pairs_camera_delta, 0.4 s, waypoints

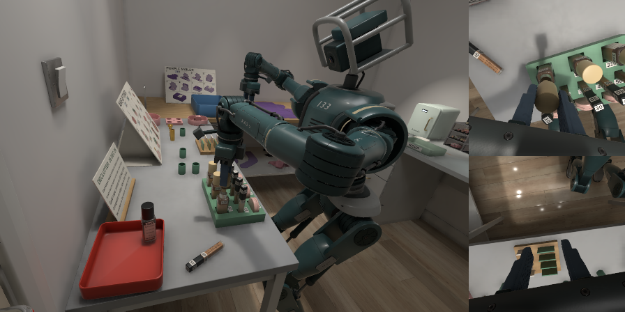R 61 -230 1123, -11 89 43, 37 44 -82, 42. L -26 66 689, -11 89 44, 22 -41 89, 30. Base. Camera 1305, 11 -90 -43

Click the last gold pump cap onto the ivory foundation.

R: position x=+0 y=+0 z=+0 | L: position x=-1 y=+5 z=+1 rotation rx=+0.1 ry=-0.4 rz=-0.2 grip=-10 | base forward=+0 left=+0 turn_left=+0.0
